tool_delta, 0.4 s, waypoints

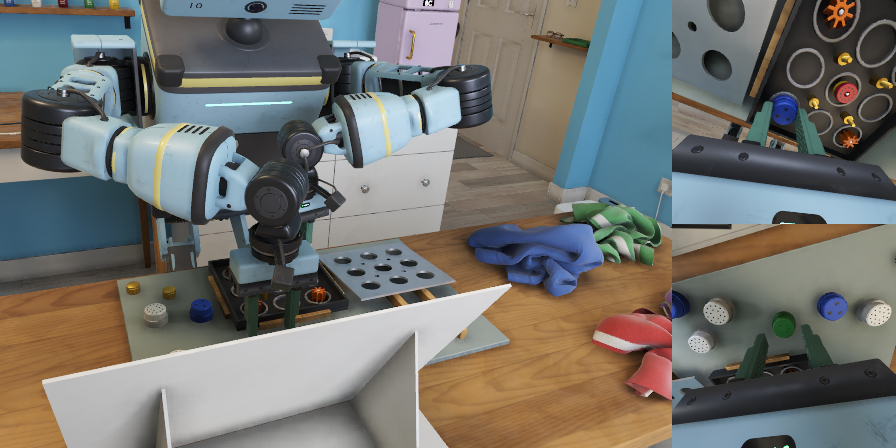R -53 496 660, -1 100 0, -91 -1 -42, 45. L -34 516 908, 1 100 -1, -79 0 -62, 31. Base. Camera 557, 4 44 90, 100 -8 0

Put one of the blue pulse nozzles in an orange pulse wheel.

R502500524 L500500500500500500489 B500500500
